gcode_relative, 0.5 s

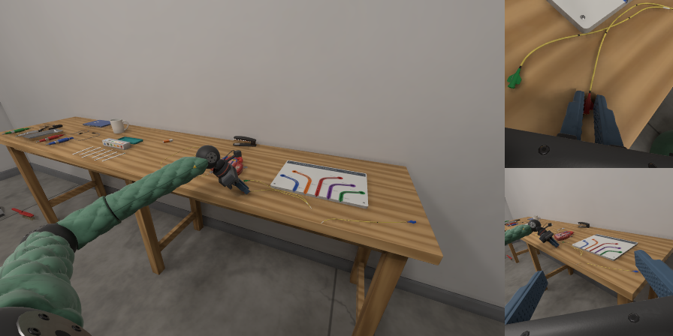R 548 -271 270, 58 81 -7, 81 -57 13, 110. L 764 482 16, 45 -49 -75, -73 -68 0, 14. Camera 135 51 499, 75 48 -45, 54 -84 0

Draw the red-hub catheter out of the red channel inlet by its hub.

T1 G91 G1 X0.4 Y0.5 Z-0.1
T2 G91 G1 X0.8 Y-1.4 Z0.9 A0.0 B0.0 C0.0 S0.0
